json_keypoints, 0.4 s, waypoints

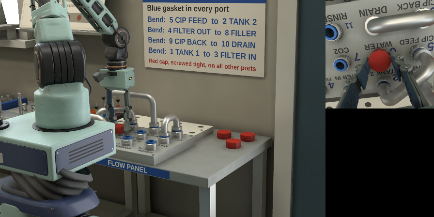R 439 158 67, -1 0 -100, -12 99 0, 46. Base. Camera -890 -911 527, 81 54 -24, 55 -83 -2
{"arm": {"points": [440.2, 157.6, 187.4, 443.3, 125.1, 67.3, 435.4, 190.6, 67.5]}, "base": [0.0, 0.0, 0.000]}

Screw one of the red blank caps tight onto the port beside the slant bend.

{"arm": {"points": [439.5, 158.2, 186.6, 442.8, 120.2, 66.7, 435.8, 195.5, 66.6]}}
